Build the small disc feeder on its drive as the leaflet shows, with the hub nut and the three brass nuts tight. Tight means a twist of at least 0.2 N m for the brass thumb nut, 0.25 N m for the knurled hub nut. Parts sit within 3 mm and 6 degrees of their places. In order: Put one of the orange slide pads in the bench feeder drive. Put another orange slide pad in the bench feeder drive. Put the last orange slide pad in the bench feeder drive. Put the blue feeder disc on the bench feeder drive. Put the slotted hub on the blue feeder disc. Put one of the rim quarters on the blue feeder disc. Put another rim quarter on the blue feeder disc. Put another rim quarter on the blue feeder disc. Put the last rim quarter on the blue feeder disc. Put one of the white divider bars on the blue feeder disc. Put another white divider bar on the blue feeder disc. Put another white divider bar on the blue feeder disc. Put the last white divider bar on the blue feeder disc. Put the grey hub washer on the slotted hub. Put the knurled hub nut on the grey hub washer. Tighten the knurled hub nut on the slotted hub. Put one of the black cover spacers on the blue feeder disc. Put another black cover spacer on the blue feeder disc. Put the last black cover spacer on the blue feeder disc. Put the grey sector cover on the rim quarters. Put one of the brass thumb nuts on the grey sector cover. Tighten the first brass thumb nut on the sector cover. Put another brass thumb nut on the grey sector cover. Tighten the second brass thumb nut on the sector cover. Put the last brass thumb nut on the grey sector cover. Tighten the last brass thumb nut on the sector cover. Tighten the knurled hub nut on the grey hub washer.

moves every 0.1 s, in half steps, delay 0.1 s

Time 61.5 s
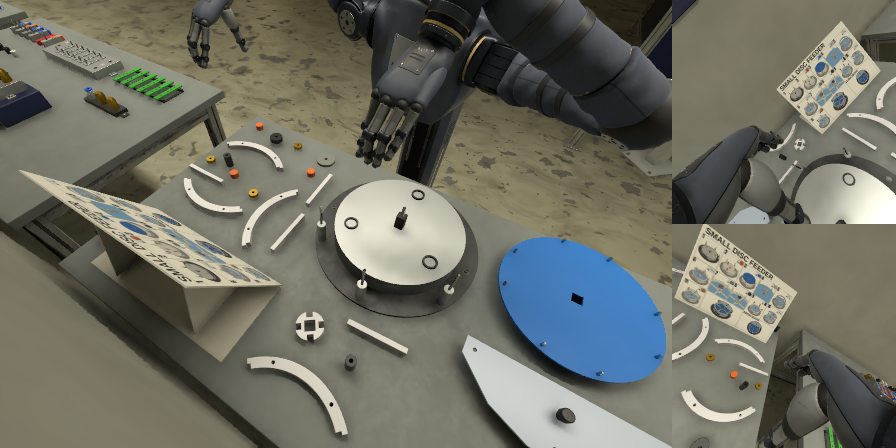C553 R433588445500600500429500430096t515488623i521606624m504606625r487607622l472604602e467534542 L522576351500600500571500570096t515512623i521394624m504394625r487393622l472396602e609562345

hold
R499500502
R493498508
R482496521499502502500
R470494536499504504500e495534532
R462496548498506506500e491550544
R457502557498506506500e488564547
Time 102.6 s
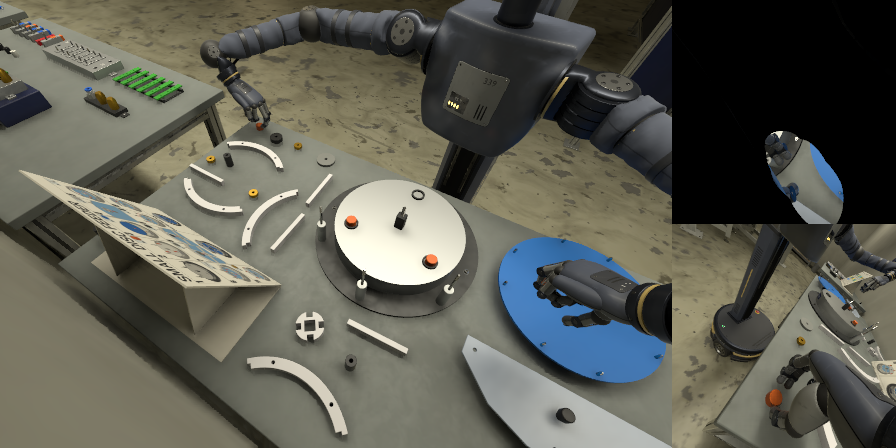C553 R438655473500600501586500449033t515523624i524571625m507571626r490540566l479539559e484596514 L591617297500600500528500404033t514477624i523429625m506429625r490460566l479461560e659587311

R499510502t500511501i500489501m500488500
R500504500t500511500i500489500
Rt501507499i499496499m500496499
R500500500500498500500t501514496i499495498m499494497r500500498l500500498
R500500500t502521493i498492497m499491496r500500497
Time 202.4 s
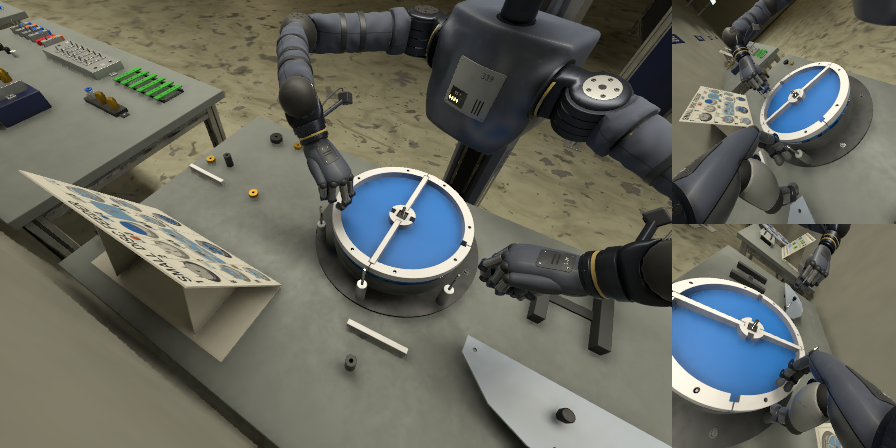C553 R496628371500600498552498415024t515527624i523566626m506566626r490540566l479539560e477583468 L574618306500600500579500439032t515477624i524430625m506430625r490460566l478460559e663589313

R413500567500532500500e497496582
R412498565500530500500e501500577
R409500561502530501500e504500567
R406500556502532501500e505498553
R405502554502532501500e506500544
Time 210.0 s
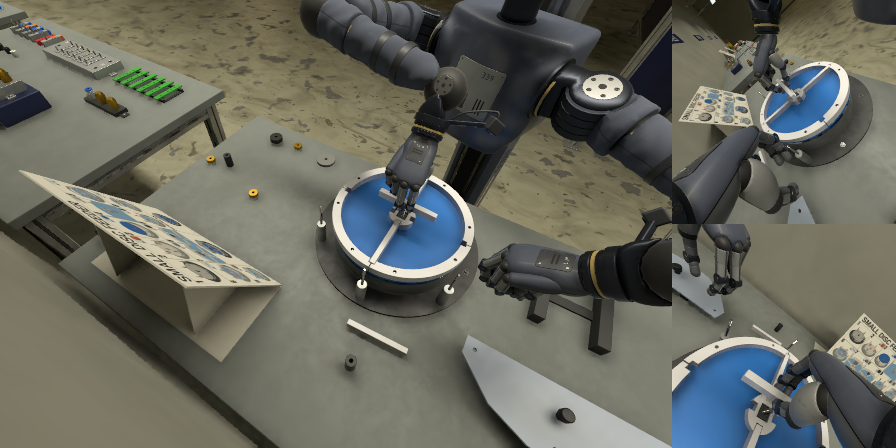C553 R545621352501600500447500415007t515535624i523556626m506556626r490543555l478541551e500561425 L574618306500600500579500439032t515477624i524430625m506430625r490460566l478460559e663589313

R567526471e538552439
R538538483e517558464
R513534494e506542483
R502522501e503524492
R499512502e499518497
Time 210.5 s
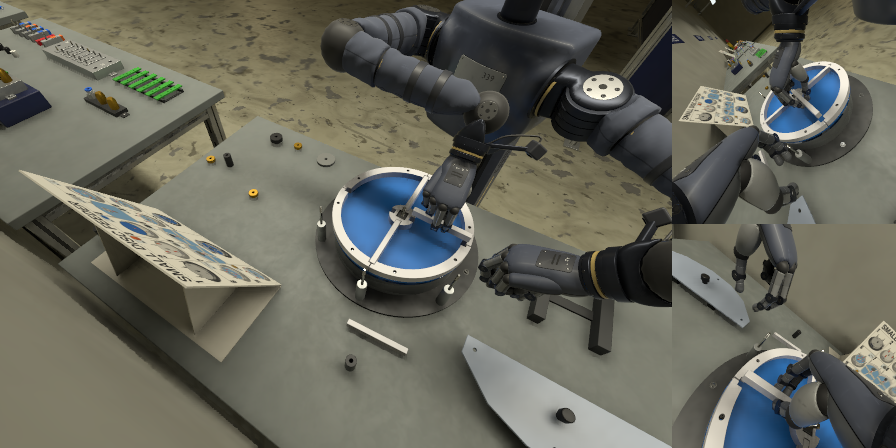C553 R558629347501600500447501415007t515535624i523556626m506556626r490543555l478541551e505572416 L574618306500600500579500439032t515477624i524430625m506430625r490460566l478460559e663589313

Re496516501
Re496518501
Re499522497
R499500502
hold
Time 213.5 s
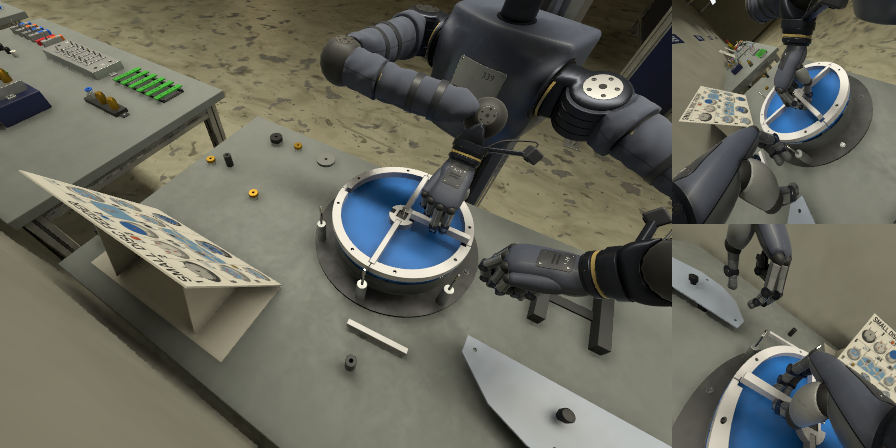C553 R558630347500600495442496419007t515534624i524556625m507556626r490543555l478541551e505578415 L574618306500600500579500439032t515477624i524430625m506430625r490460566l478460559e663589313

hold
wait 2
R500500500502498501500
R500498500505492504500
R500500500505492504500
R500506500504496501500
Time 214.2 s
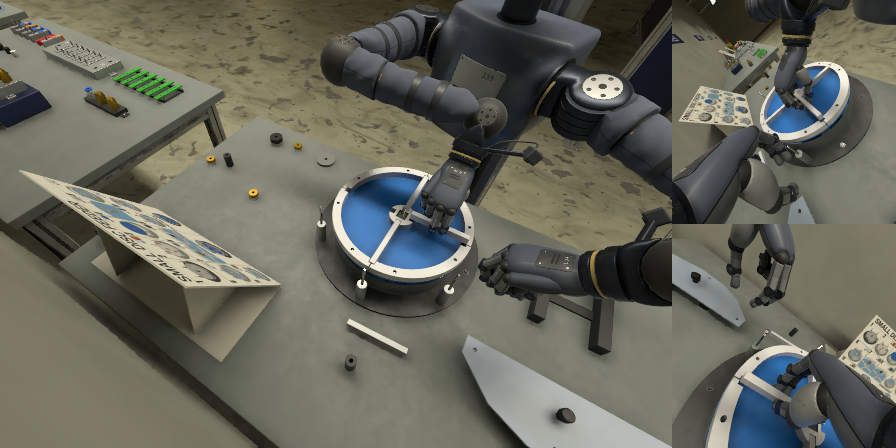C553 R558630347498600497445496417007t515534624i524556625m507556626r490543555l478541551e505577415 L574618306500600500579500439032t515477624i524430625m506430625r490460566l478460559e663589313

R503508499
R503506497
R503504499498500499500
R499506502497500497500
R499508504496500494500
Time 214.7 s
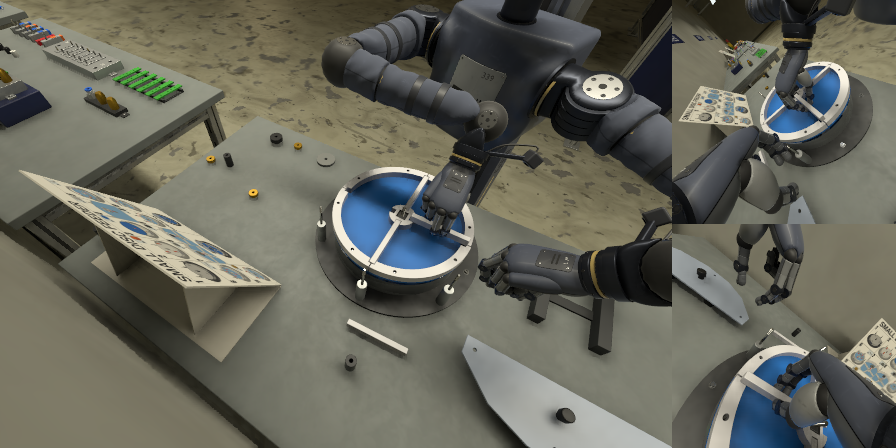C553 R559632347499600497446497416007t515534624i524556625m507556626r490543555l478541551e505578415 L574618306500600500579500439032t515477624i524430625m506430625r490460566l478460559e663589313

R497508501496500494500
R497510501498500495500
R499512502
R499512502e497522501
R499514502e498532499
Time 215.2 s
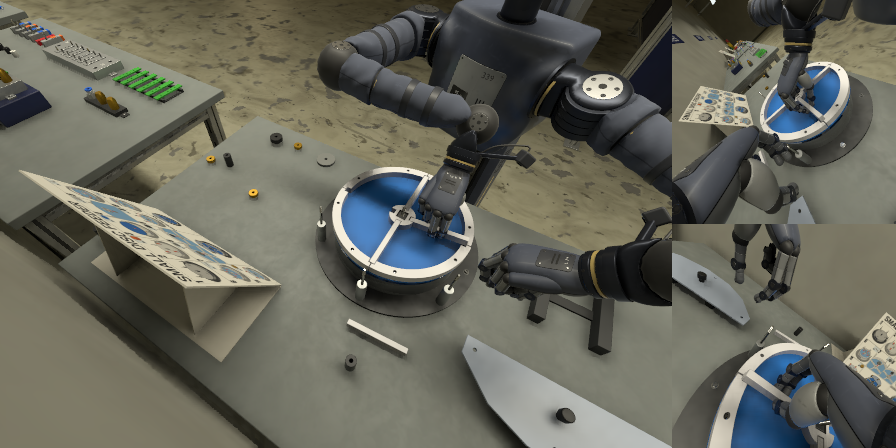C553 R558634347503600495445497416006t515535624i524556625m507556626r490543555l478541551e503582416 L574618306500600500579500439032t515477624i524430625m506430625r490460566l478460559e663589313

R500498500t504521492e503488499
R500498500
hold
hold
hold
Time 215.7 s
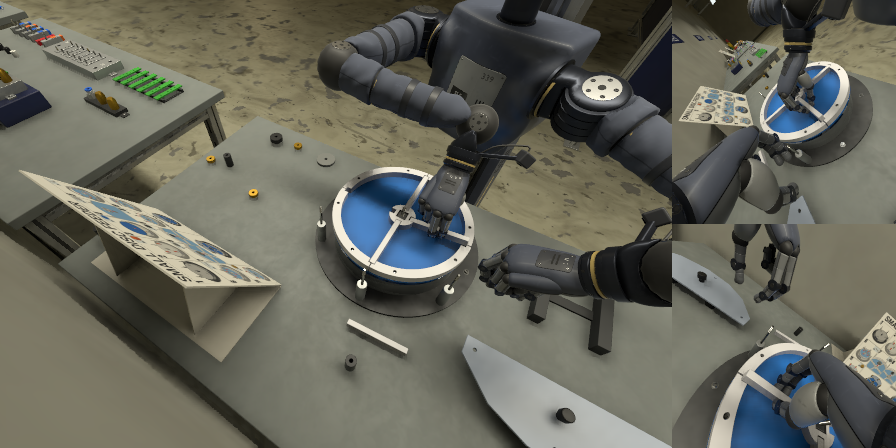C553 R558634347503600495445497416006t516535624i524556625m507556626r490543555l478541551e503580416 L574618306500600500579500439032t515477624i524430625m506430625r490460566l478460559e663589313

hold
R500504500
R500508500e501518498
R499512502e501528498
R499516502e501528498
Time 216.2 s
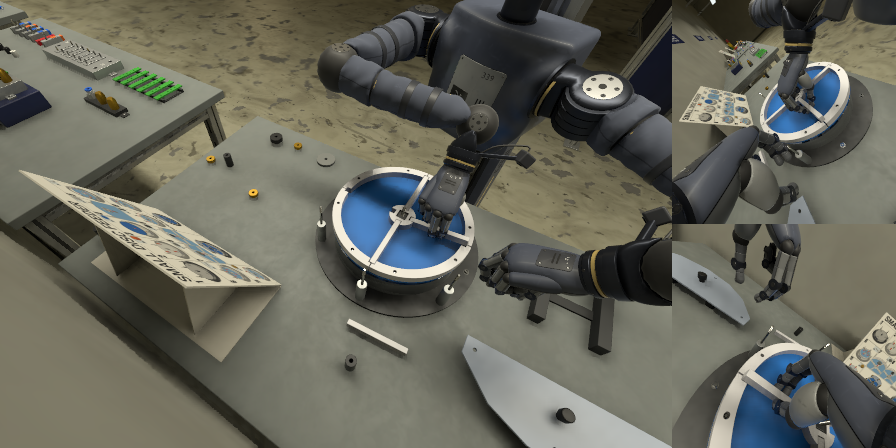C553 R558634347503600494445497416006t516535624i524556625m507556626r490543555l478541551e503583416 L574618307500600500579500439032t515477624i524430625m506430625r490460566l478460559e663589313

R500500500500500500500e500500500
hold
hold
hold
hold
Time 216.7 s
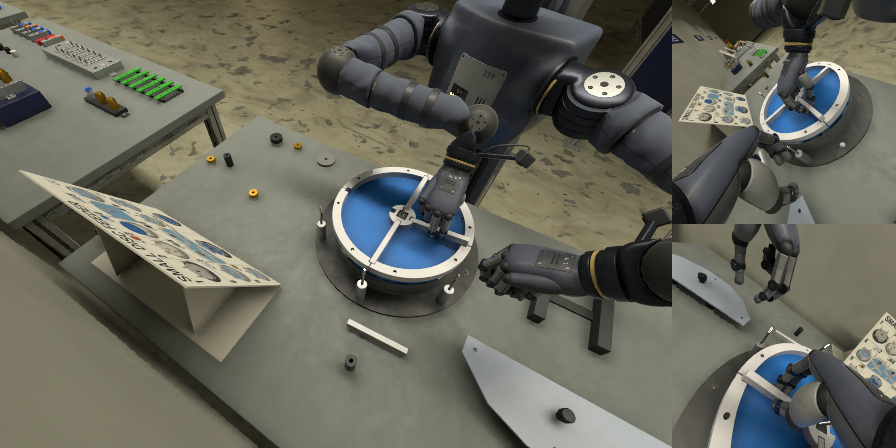C553 R558634347503600494445497416006t516535624i524556625m507556626r490543555l478541551e503583416 L574618306500600500579500439032t515477624i524430625m506430625r490460566l478460559e663588313

hold
R499492502502500501500
R499484502
R500478500
R500478500
R500486500501494503500
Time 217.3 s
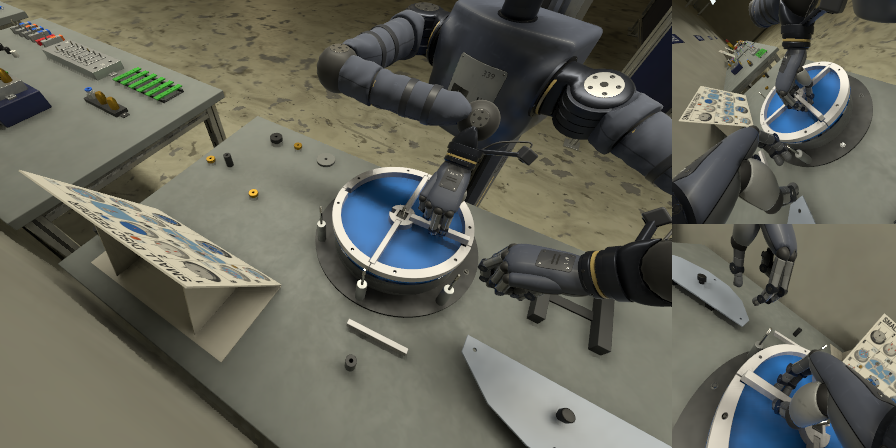C553 R558631347503600495445497416006t516535624i524556626m507556626r490543555l478541551e503581416 L574618306500600500579500439032t515477624i524430625m506430625r490460566l478460559e663588313

R500498500504490506500
R501502498502492505500
R503504499
hold
R499500502
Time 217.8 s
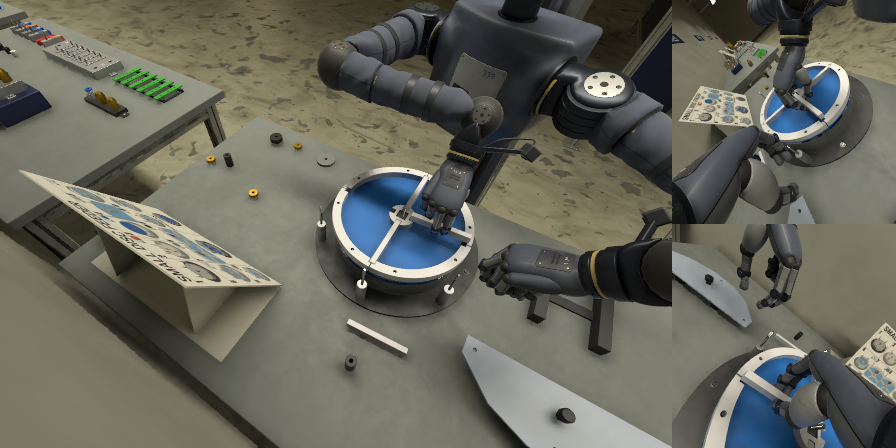C553 R558630347500600497450497413006t516535624i524556626m507556626r490543555l478541551e503581416 L574618306500600500579500439032t515477624i524430625m506430625r490460566l478460559e663588313

hold
hold
hold
R500498500503502503500
R500496500506506506500
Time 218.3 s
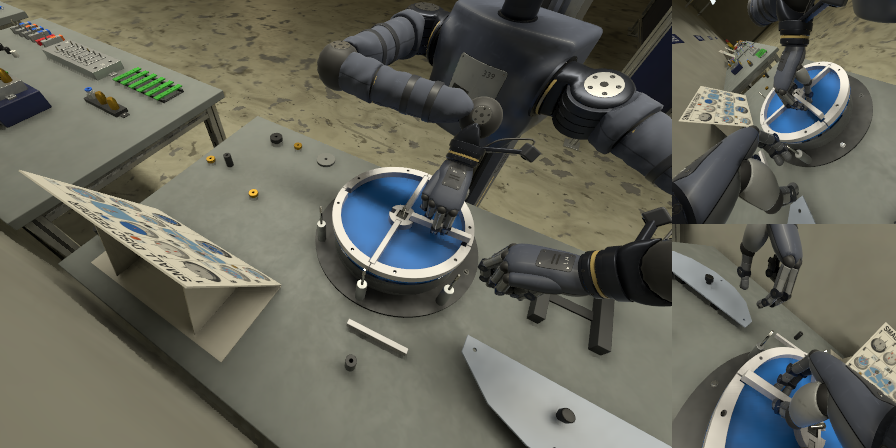C553 R558630347499600498449498414006t516535624i524556626m507556626r490543555l478541551e504580416 L574618306500600500579500439032t515477624i524430625m506430625r490460566l478460559e663588313

R500498500507506509500
R500500500507506509500
R499500502506504506500
hold
hold
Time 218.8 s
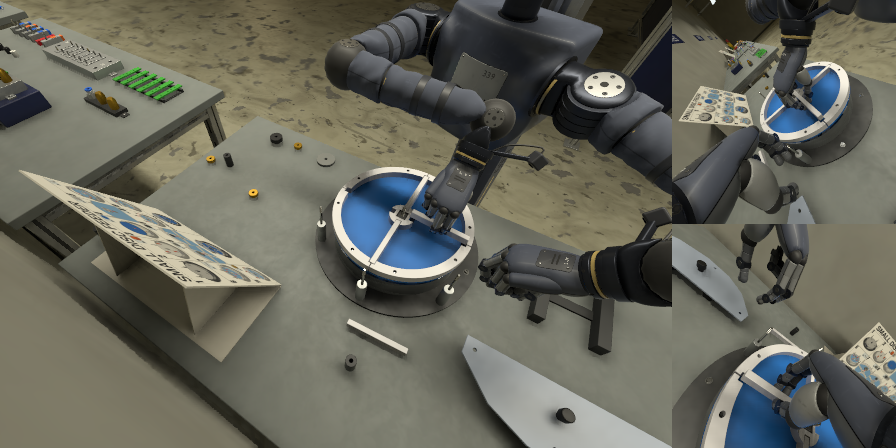C553 R558630347493600503446499416006t516535624i524556626m507556626r490543555l478541551e507578413 L574618306500600500579500439032t515477624i524430625m506430625r490460566l478460559e663588313

hold
R500500500
R500500500499500502500
R500504500501502503500
R500508500
R503508499500500500500
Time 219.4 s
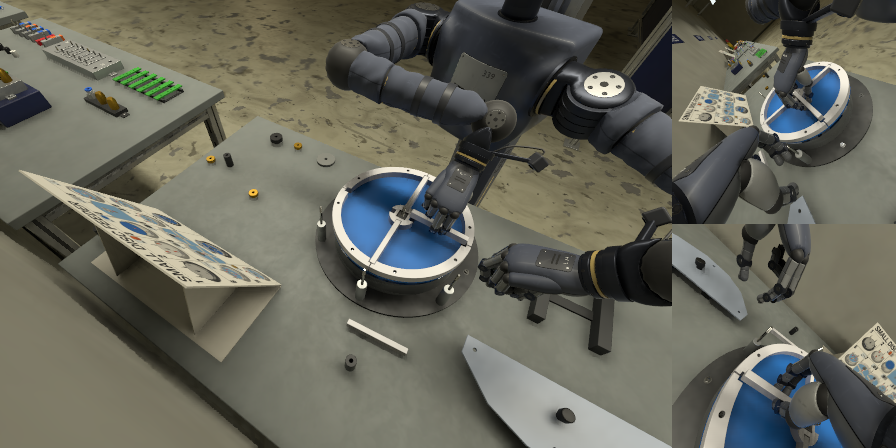C553 R558631347492600504445499416006t516535624i524556626m507556626r490543555l478541551e508578412 L574618306500600500579500439032t515477624i524430625m506430625r490460566l478460559e663588313

R503506497
R503504499
R499506502497500497500
R499508502496500494500
R497508503496500494500
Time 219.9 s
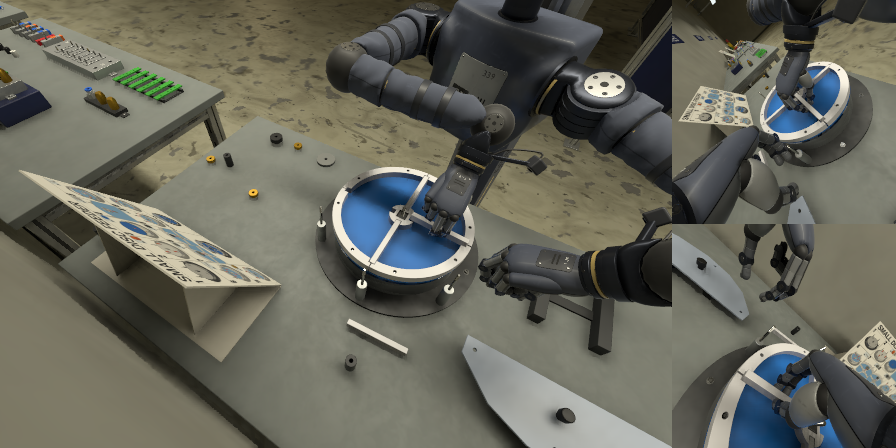C553 R558633347494600502446498416006t516535624i524556626m507556626r490543555l478541551e507580413 L574618306500600500579500439032t515477624i524430625m506430625r490460566l478460559e663588313

R497508503498500495500
R499510502
R500512500
R500512500
R500508500e503498499
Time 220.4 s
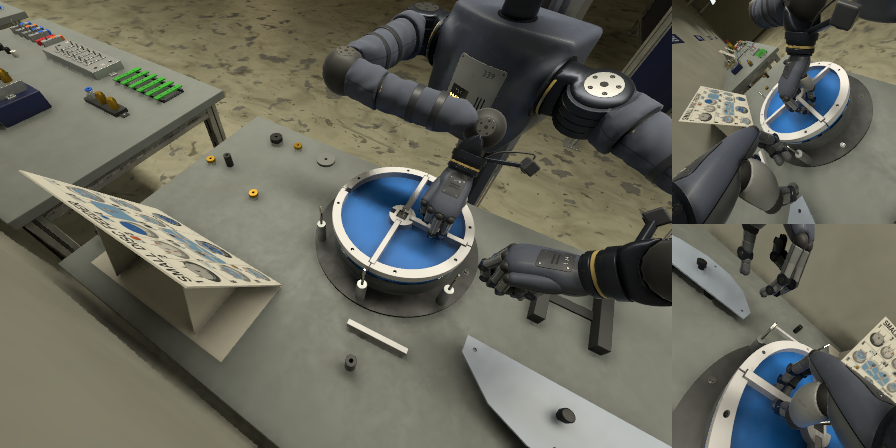C553 R558636347497600501445499416006t516535624i524556626m507556626r490543555l478541551e506582414 L574618306500600500579500439032t515477624i524430625m506430625r490460566l478460559e663588313

hold
hold
hold
hold
R499500502t502512496i499494498m499494497
Rt500501500i500499500m500499500
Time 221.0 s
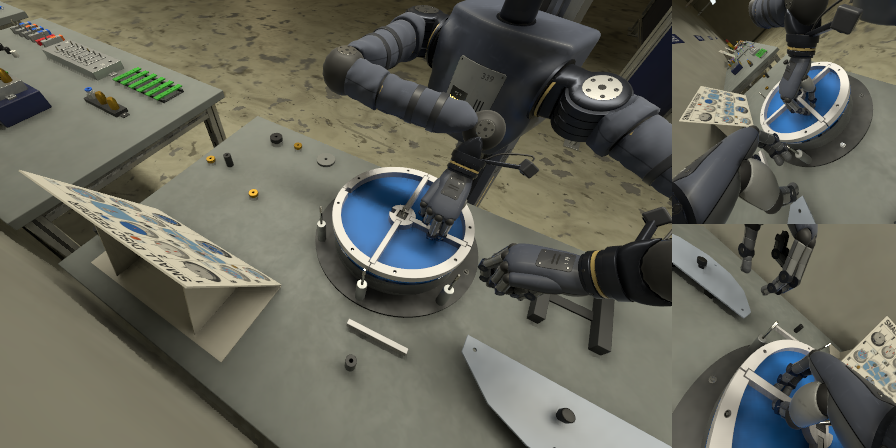C553 R558636347497600501445499416007t516534624i524556626m507556626r490543555l478541551e506582414 L574618306500600500579500439032t515477624i524430625m506430625r490460566l478460559e663589313

Rt500499500i500501500m500501500
R500500500t500498500i500503500m500503500
Rt500497499i500504499m500504499
Rt500494500i500508500m500508500r500499502l500499502
Rt500495500m500507500r500498504l500499503
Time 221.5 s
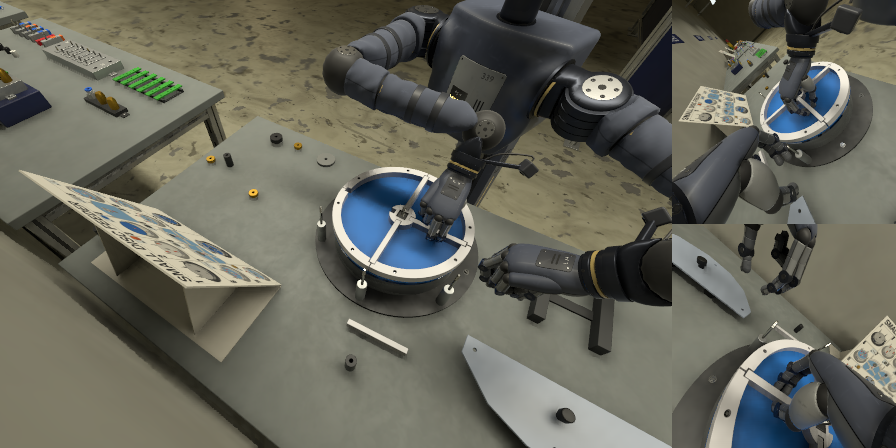C553 R558636347497600501445499416020t515528624i524563626m507564626r490543557l478541552e506582414 L574618306500600500579500439032t515477624i524430625m506430625r490460566l478460559e663589313

Rt500498500r500496505
R500494500r500499506l501499505 L498498499500498500500t500497500i500503500m500504500
R499470502r500500504 L488490498500490500500i499501500m500502500
R497442503500498500500r500501503l501499504 L476484496500480500500t501489498i499505499m500505498r500500498l501500498
R493418508r500500502l500500502e491450514 L461486495500472500500t500499500i500499500m500501500r499500500l501500500
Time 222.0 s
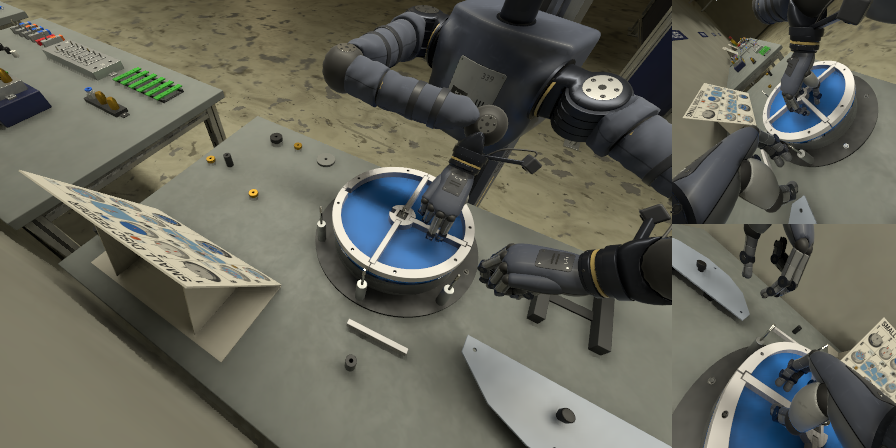C553 R558630347497600501446499416024t515527624i524566626m507566626r490541564l479539558e506579414 L571616306500600500584500445024t515472624i523433625m506433625r490460566l479460559e662590312

R485402514500496500500r500500502e489414526 L451492494500466500500t501493498i500504499m500504499r500500499l500500499
R474402525l500500501e482394547 L446498492500462500500t500503501i500500501m500500501r500500501l500500501
R465410541499496497500e473416560 L446500492499462502500t500497500i500501500m500501500r501500500
R451426555501494498500e456454572 L446500492497462501500t499504502i500499501m500498501r500500501
R438444563501494498500e446478581 L445498494498462499500
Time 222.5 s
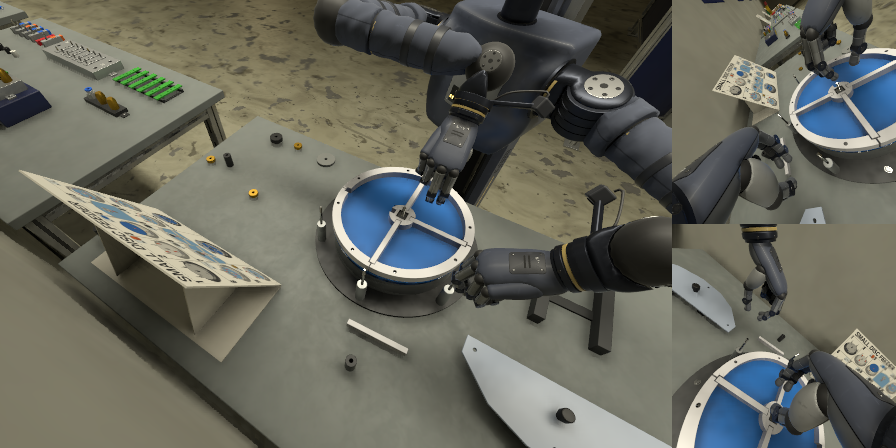C553 R548604357497600500450499413024t515528624i524566626m507567626r490541566l479539560e499559427 L556616303500600500598500480022t515471624i523434625m506434625r490460566l479461559e654591309

R429466571501496498500 L443498493500464500500
R427482576500496500500 L444500491500464500500t500501500
R428492579500496500500e443530597 L446502490499462502500
R426498578501496498500 L446504490497462501500
R426502578503496499500 L448512492498462499500
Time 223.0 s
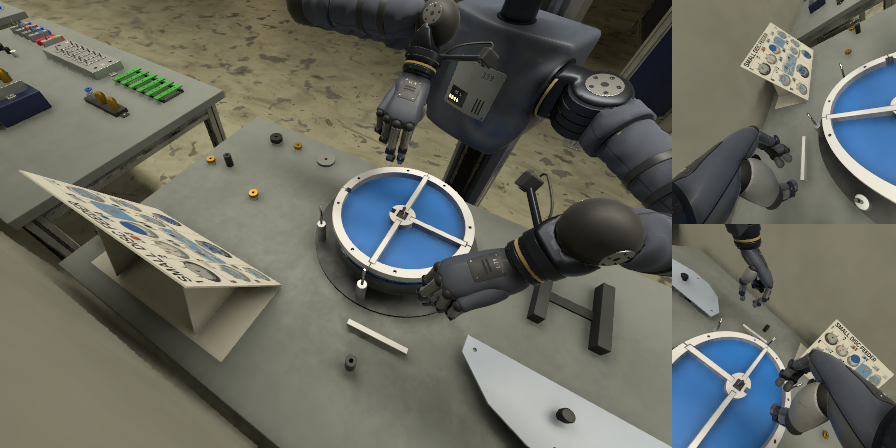C553 R530601376498600499453498412024t515528624i524566626m507567626r490541566l479539560e483563453 L543616300500600500599500511024t515473625i523434626m506434625r490460566l479460559e642592307

R426502578503496499500 L449518493500462500500
R427500576501496498500 L452522492499464502500
R427500576500496500500 L456528491500464500500
R428500579502494501500e502526623 L460534494498462499500
R428500579503494499500e512524623 L464540494498462499500
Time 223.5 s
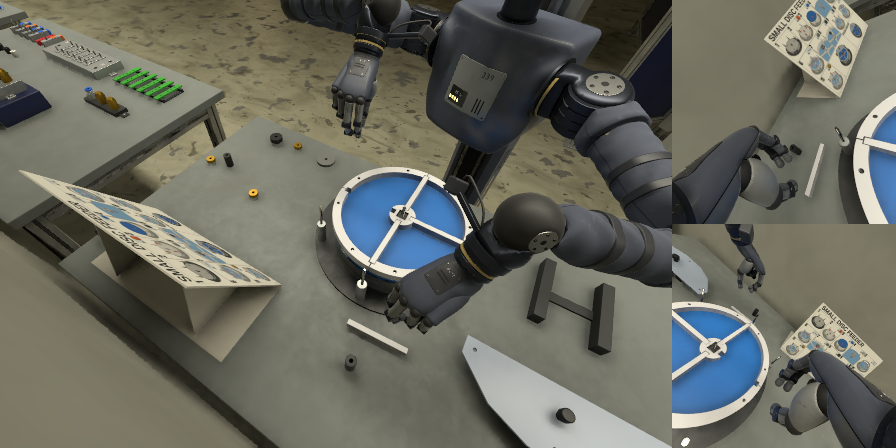C553 R510601397499600500457499410024t515528624i524566626m507567626r490541566l479539560e478571486 L530623298500600500589500545024t515473625i523434626m506434625r490460566l479460559e630594306

R426498578501496498500 L472546496499462502500
R427500576500496500500 L478550497500462500500
R427500576500496500500 L482552498500464500500
R429500575501496498500 L484552497498464499500
R442500564501496498500 L490554499498462499500e475520506
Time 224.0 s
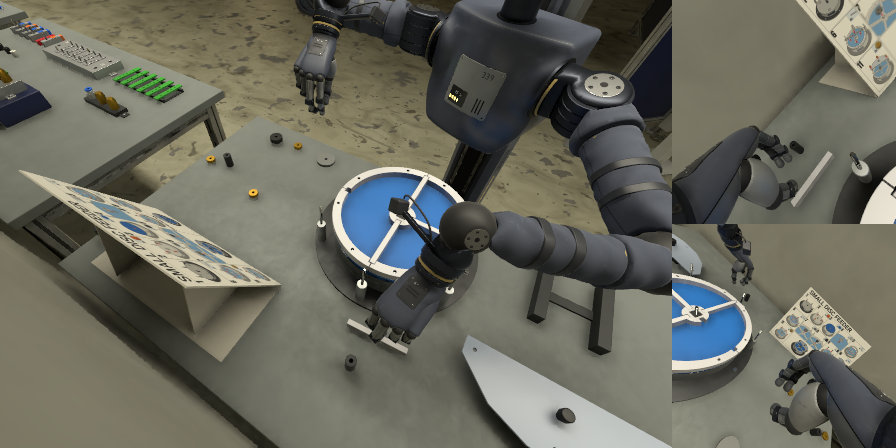C553 R490601417500600500461500408024t515528624i524566626m507567626r490541566l479539560e486579515 L524636297500600500569500573024t515473625i523434626m506434625r490460566l479460559e621600307

R456500548 L494552498500464500500e475516506
R471498530 L496546499500470500500
R484498516 L498536499500476500500
R494500506 L500522500500484500500
R497500503 L502512501500492500500
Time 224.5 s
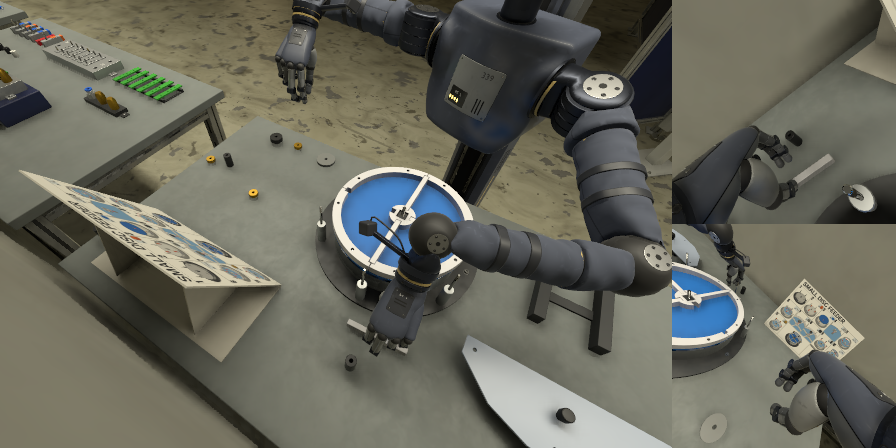C553 R482601425500600500462500408024t515528624i524566626m507567626r490541566l479539560e491581523 L522647297500600500548500588024t515473625i523434626m506434625r490460566l479460559e615604308

L502506501
hold
hold
R500500500500498500500 L499512502
L501526503498498499500
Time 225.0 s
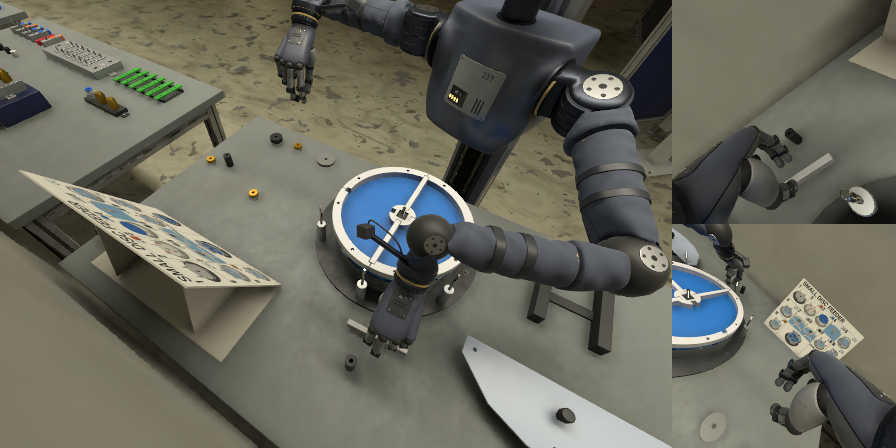C553 R482601425500600500462500407024t515528624i524566626m507567626r490541566l479539560e491581523 L523650297500600500547500589024t515473625i523434626m506434625r490460566l479460559e615605308

L501534503
L500532500
L500526500
L500518500t500495500i500505500m500504500
Lt500494500m500505500
